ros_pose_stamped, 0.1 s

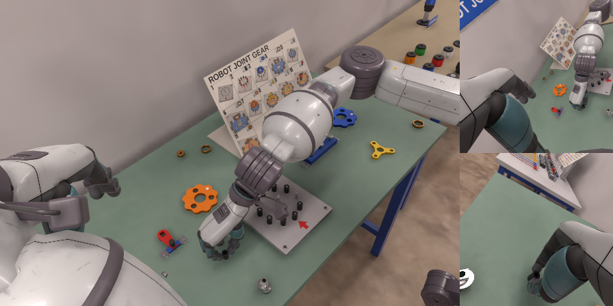R 689 329 51, 1 -1 -100, 53 85 0, 3, tips 21 41 153, 24 75 155, 9 54 93. L 669 562 478, 0 0 -100, -61 79 0, 119, tips 21 14 152, 30 -130 154, 6 -130 154. Base. Camera 380 644 820, 45 -56 -70, -83 -55 -9
right_pose: {position: {x: 0.6890, y: 0.3288, z: 0.0510}, orientation: {x: 0.277, y: 0.961, z: -0.002, w: 0.007}}
right_gripper: {position: 0.0031}
right_thumb: {thumb_x: 0.0213, thumb_y: 0.0412, thumb_z: 0.1533}
right_index: {index_x: 0.0237, index_y: 0.0749, index_z: 0.1547}
right_middle: {middle_x: 0.0086, middle_y: 0.0544, middle_z: 0.0928}
left_pose: {position: {x: 0.6694, y: 0.5619, z: 0.4775}, orientation: {x: -0.325, y: 0.946, z: 0.001, w: 0.001}}
left_gripper: {position: 0.1190}
left_thumb: {thumb_x: 0.0214, thumb_y: 0.0135, thumb_z: 0.1519}
left_index: {index_x: 0.0299, index_y: -0.1296, index_z: 0.1536}
left_middle: {middle_x: 0.0058, middle_y: -0.1301, middle_z: 0.1545}
base: {forward: 0.0000, left: 0.0000, turn_left: 0.000}

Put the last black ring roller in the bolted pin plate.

right_pose: {position: {x: 0.6738, y: 0.2686, z: 0.0670}, orientation: {x: 0.319, y: 0.948, z: -0.002, w: 0.002}}
right_gripper: {position: 0.0004}
right_thumb: {thumb_x: 0.0223, thumb_y: 0.0502, thumb_z: 0.1503}
right_index: {index_x: 0.0247, index_y: 0.0670, index_z: 0.1517}
right_middle: {middle_x: 0.0086, middle_y: 0.0533, middle_z: 0.0889}
left_pose: {position: {x: 0.6693, y: 0.5602, z: 0.4787}, orientation: {x: -0.325, y: 0.946, z: 0.002, w: 0.001}}
base: {forward: -0.0002, left: -0.0001, turn_left: 0.000}
